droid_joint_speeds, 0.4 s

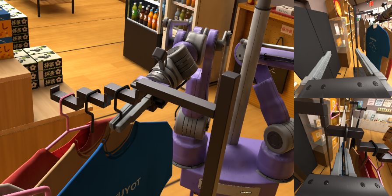R joints 10 3 71 127 -20 56, 625 -348 1393, 86 -43 -28, -45 -89 0, 5. L joints 43 -45 75 90 68 84, 338 190 1345, 91 -42 -7, -42 -90 -8, 80. Torso joints 329. Camera 1274 -231 1797, -88 -9 -46, -14 99 8

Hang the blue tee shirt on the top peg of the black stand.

[0.00, 0.01, -0.06, 0.00, 0.00, 0.00, 1.00, 0.01, 0.00, 0.00, 0.00, 0.01, 0.00, 0.00, 0.000]
